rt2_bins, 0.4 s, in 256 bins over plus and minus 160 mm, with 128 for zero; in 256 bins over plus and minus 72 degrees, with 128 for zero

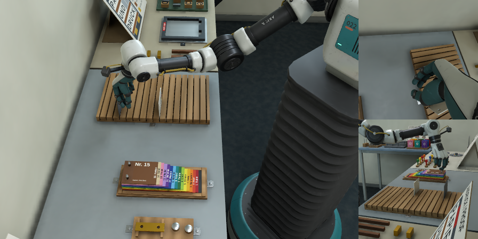R 563 -470 954, 8 37 -93, 11 -93 -36, 10, tips 15 35 125, 23 59 126, 6 59 126, -10 40 66, -21 39 59. Base. Camera 954 361 1853, -41 -54 -74, -80 61 0

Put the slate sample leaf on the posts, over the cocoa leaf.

0 106 56 119 102 124 174 230 128 128 128 128 128 128 128 128 128 128 128 128 128 128 128 128 128 128
